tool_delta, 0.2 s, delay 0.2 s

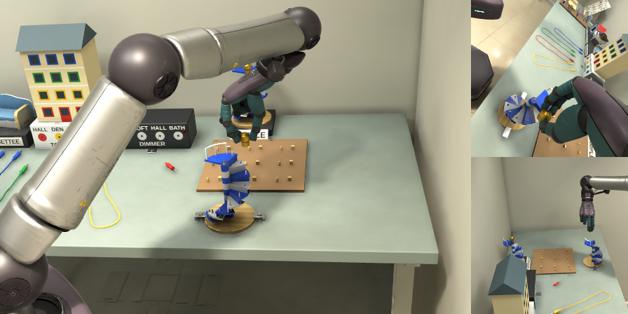R -28 555 1054, 1 100 0, -98 1 22, 14, tips 15 33 124, 24 62 126, 6 61 125, -10 43 56, -22 41 51. Base. Camera 1549, -4 50 87, 100 8 0

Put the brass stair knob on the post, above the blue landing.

R518544501499501463486t502515496i498491497m500494498r500500500l501499501 B500500500
